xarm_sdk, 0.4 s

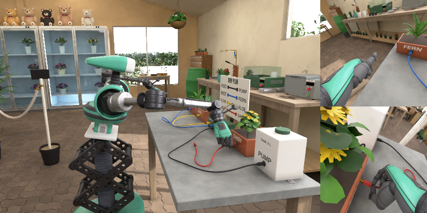R 657 -430 875, 27 15 -95, -10 -98 -18, 0, tips 17 36 107, 19 52 108, 7 45 63, -10 44 56, -22 42 51. L 437 456 968, 31 -21 -93, -56 -83 0, 0, tips 65 -96 80, 22 -56 84, 5 -57 88, -12 -53 84, -29 -50 73. Base. Camera 166 -1450 1324, 13 97 -21, 99 -14 -2
right.set_servo_cartesian([656.9, -430.0, 875.2, -169.1, -14.4, -8.6])
right.set_gripper_position(0)
right.move_thumb(17.3, 36.3, 106.9)
right.move_index(19.3, 52.5, 108.2)
right.move_middle(6.6, 44.7, 62.5)
right.move_ring(-10.2, 43.7, 55.5)
right.move_little(-21.9, 41.6, 50.8)
left.set_servo_cartesian([437.1, 455.5, 968.4, 179.9, -21.9, -34.3])
left.set_gripper_position(0)
left.move_thumb(64.5, -96.1, 79.8)
left.move_index(22.4, -56.2, 84.0)
left.move_middle(5.0, -57.1, 88.5)
left.move_ring(-12.0, -53.2, 83.6)
left.move_little(-29.3, -49.7, 72.5)
base.move(0.0, 0.0, 0.0)

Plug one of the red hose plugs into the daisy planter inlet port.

right.set_servo_cartesian([660.5, -430.1, 881.1, -169.1, -14.5, -8.7])
right.set_gripper_position(4)
right.move_thumb(20.5, 57.3, 92.9)
right.move_index(23.7, 32.5, 93.2)
right.move_ring(-10.4, 43.6, 55.6)
right.move_little(-21.5, 41.6, 50.8)
left.move_thumb(64.6, -96.1, 79.8)
left.move_index(22.3, -56.7, 84.1)
left.move_middle(5.0, -56.7, 88.1)
left.move_ring(-11.9, -53.2, 83.6)
left.move_little(-29.5, -48.9, 72.3)
base.move(0.0, -0.1, 0.0)
